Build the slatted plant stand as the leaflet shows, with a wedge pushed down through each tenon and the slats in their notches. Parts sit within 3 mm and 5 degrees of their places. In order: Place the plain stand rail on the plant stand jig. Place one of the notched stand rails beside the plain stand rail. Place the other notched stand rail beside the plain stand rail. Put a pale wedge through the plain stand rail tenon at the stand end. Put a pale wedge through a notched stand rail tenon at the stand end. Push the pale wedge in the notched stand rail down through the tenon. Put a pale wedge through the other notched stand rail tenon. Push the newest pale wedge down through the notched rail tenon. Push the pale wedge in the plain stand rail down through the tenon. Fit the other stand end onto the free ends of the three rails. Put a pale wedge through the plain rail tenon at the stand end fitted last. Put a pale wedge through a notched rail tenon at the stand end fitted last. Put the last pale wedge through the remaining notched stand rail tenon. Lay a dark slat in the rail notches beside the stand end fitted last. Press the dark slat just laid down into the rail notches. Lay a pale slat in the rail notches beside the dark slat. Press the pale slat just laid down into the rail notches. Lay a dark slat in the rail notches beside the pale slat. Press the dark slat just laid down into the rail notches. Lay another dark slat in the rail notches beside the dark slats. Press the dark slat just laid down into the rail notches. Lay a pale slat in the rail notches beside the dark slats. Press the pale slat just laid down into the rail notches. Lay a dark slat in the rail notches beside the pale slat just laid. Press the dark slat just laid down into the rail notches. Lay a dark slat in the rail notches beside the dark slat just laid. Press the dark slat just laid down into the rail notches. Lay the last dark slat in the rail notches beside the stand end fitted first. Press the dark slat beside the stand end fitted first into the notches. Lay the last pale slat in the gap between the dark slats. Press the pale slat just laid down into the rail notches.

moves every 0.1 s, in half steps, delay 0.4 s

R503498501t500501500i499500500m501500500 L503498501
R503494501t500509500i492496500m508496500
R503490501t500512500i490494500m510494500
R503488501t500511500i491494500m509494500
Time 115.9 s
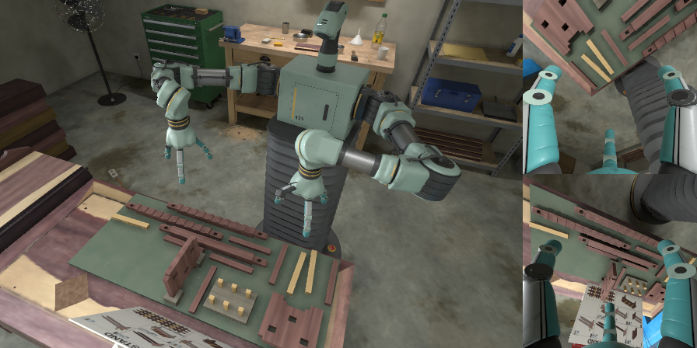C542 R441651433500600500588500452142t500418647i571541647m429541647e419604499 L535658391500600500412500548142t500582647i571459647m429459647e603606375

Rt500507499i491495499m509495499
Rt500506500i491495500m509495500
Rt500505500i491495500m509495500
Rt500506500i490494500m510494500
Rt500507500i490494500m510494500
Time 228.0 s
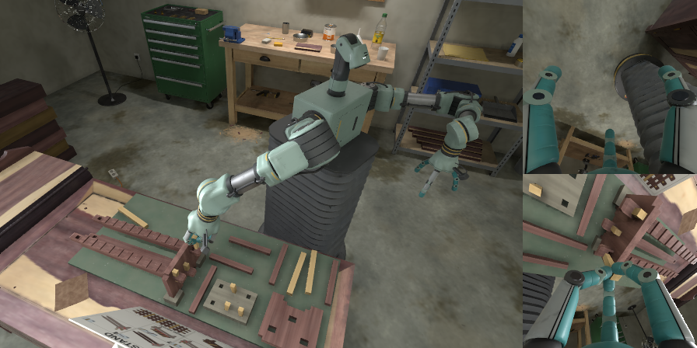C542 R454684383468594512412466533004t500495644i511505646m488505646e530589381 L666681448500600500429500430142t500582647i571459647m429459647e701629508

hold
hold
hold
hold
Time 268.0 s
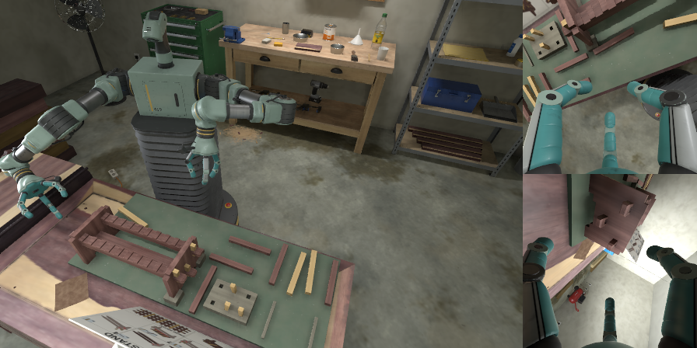C542 R311693421567543440524410463128t500410642i554531647m445532647e331630463 L453671446491595470403499524059t500537646i533481647m467481647e523626486

R420450521528534529500i490494500m510494500
R440462517520526522500i490494500m511494500
R460474513515518515500i490494500m511494500 L500498504
R473484509508512509500i490494500m511494500
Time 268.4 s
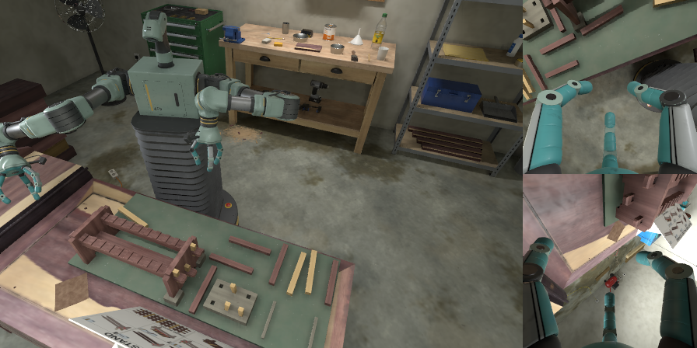C542 R292683426538569438529428438108t500410642i540524646m457524647e337626463 L454670458493596474402498522059t500537646i533481647m467481647e526625488

Ri490494500m511494500
R493494505501502502500i490494500m511494500
Rt500502501i494496500
R499498503t500530507i487493494m513493494
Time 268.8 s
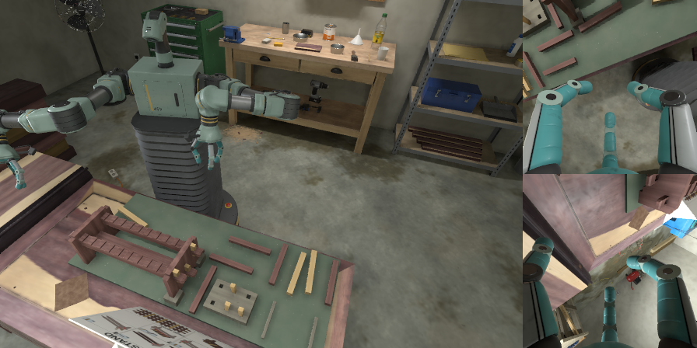C542 R283679428523578442528438427089t500410642i528517647m470517647e340627463 L454670459493597475402498521059t500537646i533481647m467481647e526625489

Rt500522505i498499500m502499500
Rt500522501i499500501m501499501
Rt500517499
R499498503t500518500
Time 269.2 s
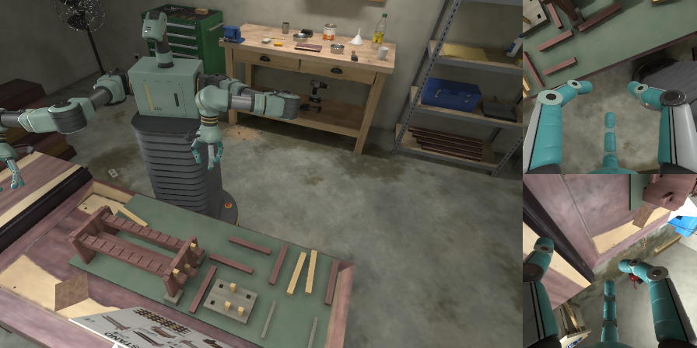C542 R283678429522579442528438426066t500418645i517510645m482511646e340627463 L454670459493597475402498521059t500537646i533481647m467481647e526625489

R494500502t500515500 L496496502
Rt500512500
Rt500512500
Rt500512500
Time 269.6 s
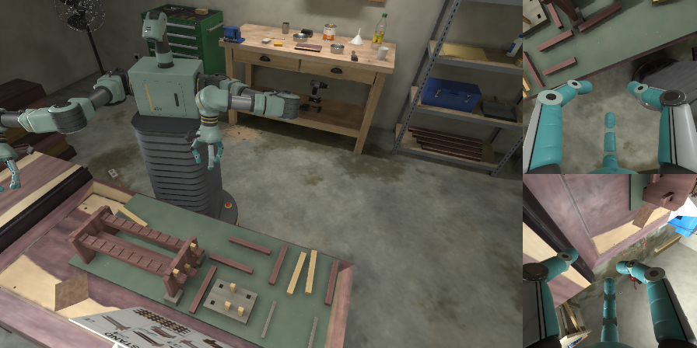C542 R283678429522579442528438426045t500447647i517510646m483510647e339627463 L454670459493597475402498521059t500537646i533481647m467481647e526625489

Rt500513500 L499498503
Rt500513500
Rt500513500
Rt500510496i488493494m512493494
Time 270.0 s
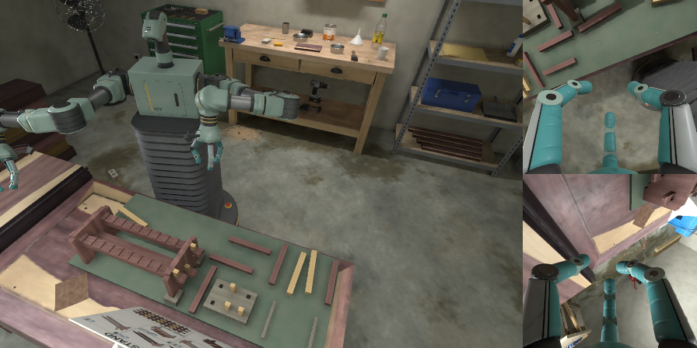C542 R282679429522579442528438426034t500463647i517510646m483510647e339627463 L454670459493597475402498521059t500537646i533481647m467481647e525625488

Rt500518490i475485484m525486484
Rt500503499i498499499m502499499 B501501503
Rt500505499i498499499m503499499 B503506513
Rt500493505i511508506m489508506 B507514530
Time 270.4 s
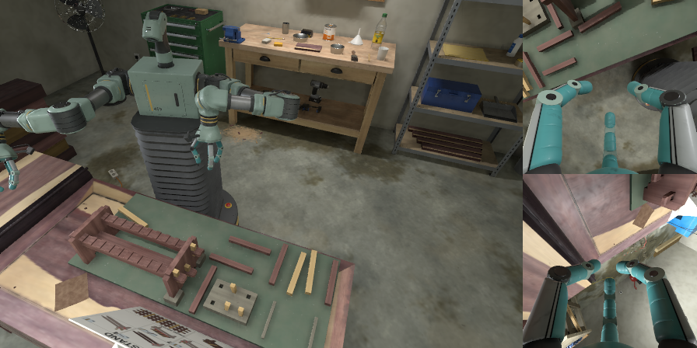C542 R282679429522579442528438426020t500479646i514509645m486508645e339627463 L454670459493597475402498521059t500537646i533481647m467481647e525625488

Rm491506505 B510523547
B513530560
B515535570
B516537575
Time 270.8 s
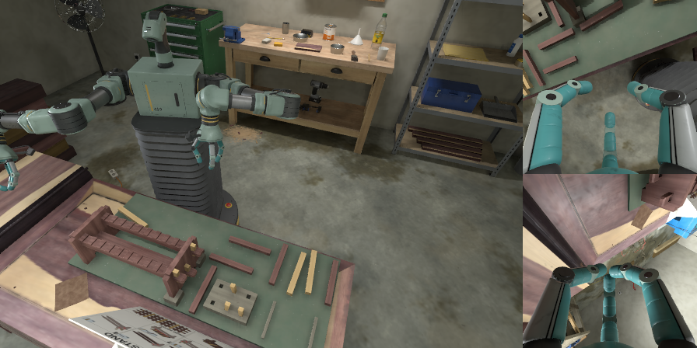C542 R287679424524578443530438428006t500486643i508504642m492504643e344627459 L458670460494597475402499518059t500537646i533481647m467481647e530625491

B516537576
R494496507500500500500 B515535571
B513530563
R495498504 B511524550
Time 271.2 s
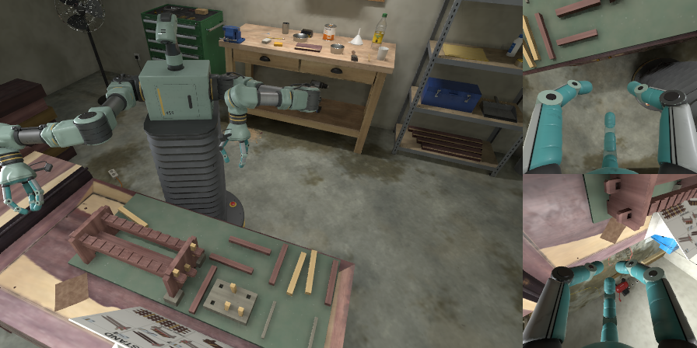C542 R329679398534579449543439434022t500480646i517509646m484509647e377627444 L490671465498597474400498500059t500537646i533481647m467481647e553625510

B507516534
B504508517
B504504511
B509507520
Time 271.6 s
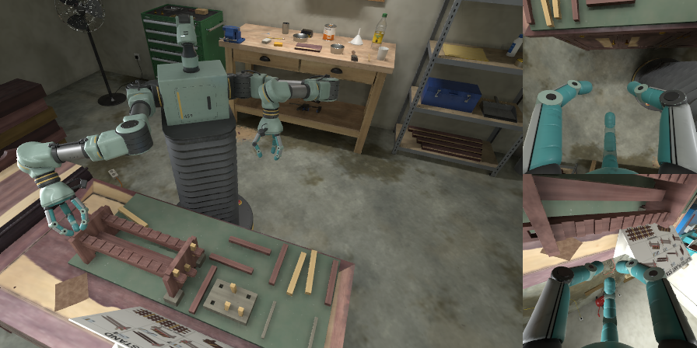C542 R370678383542579455555439443022t500480646i517509646m484509647e409627436 L517671477503597474402498482059t500537646i533481647m467481647e571625532

B515513537
B521518554
B526523565
B529526573
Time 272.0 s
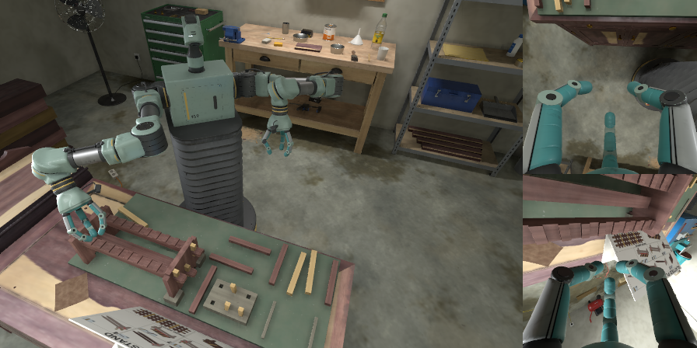C542 R380679379545579457557438446022t500480646i517509646m484509647e418627434 L522670480505596474403499477059t500537646i533481647m467481647e575625537

B529528575
B528526574
B526524568
B522520558
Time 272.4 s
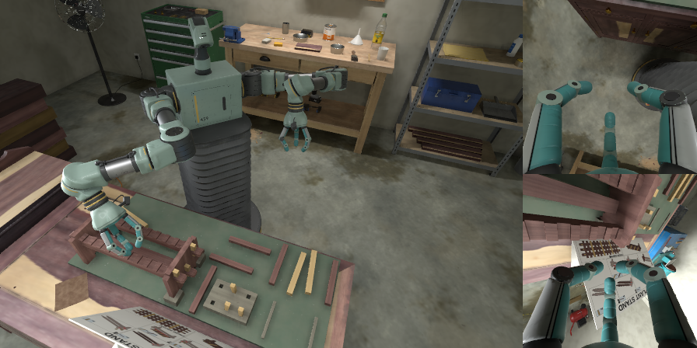C542 R423679367551579466566439456022t500480646i517509646m484509647e449627428 L546671490508597476408498461059t500537646i533481647m467481647e587625556

B517515544
B510509527
hold
hold
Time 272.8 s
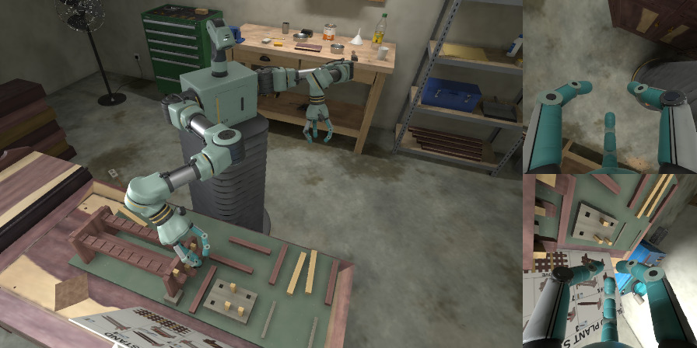C542 R470679362556579476573439469022t500480646i517509646m484509647e484627427 L567670507513597477417498445059t500537646i533481647m467481647e595625579

hold
hold
hold
hold
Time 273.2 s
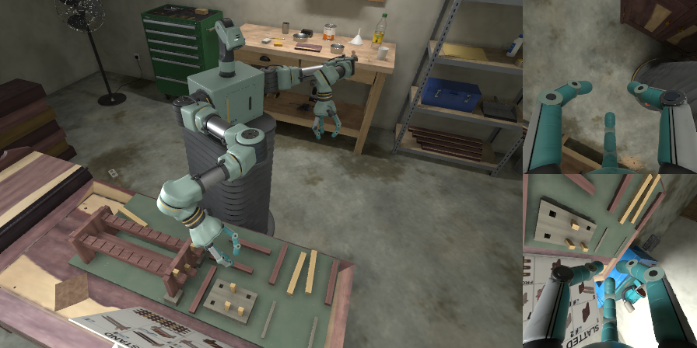C542 R481679363557579478574439473022t500480646i517509646m484509647e493627428 L572670512514597478419498441059t500537646i533481647m467481647e597625585

hold
hold
hold
hold
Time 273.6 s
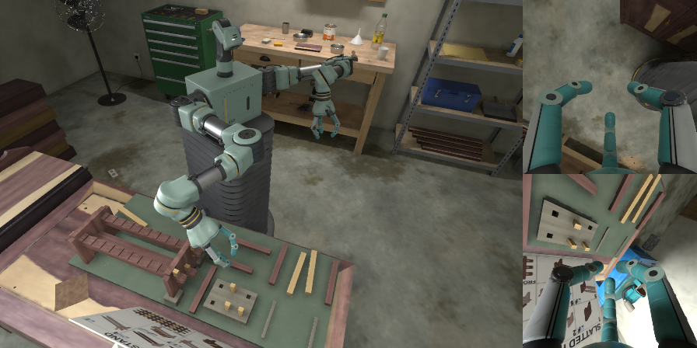C542 R481679363557579478574439473022t500480646i517509646m484509647e493627428 L572670512514597478419498441059t500537646i533481647m467481647e597625585

hold
hold
R498482501
R498466501
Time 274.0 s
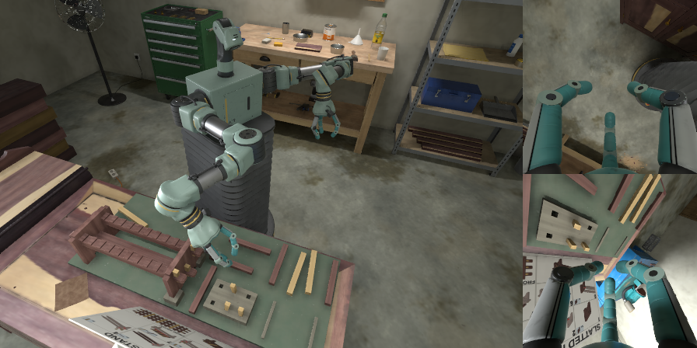C542 R481679363557579478574439473022t500480646i517509646m484509647e493627428 L572670512514597478419498441059t500537646i533481647m467481647e597625585

R499460503
R502474504
R502508504
R503544503
R501590502
